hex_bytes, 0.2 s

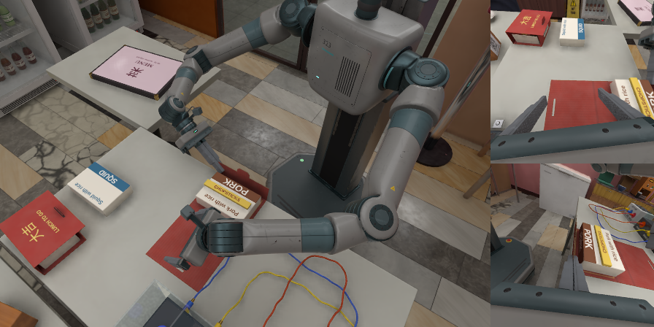R -82 893 677, 63 55 -55, -55 -18 -81, 0. L -171 836 396, -51 78 37, 45 -13 89, 128. Base. Camera 922, 0 79 62, 100 0 0

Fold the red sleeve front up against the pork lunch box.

8008297F788B7FF8E5FFF78D7109157EE7ED7A3000800800800
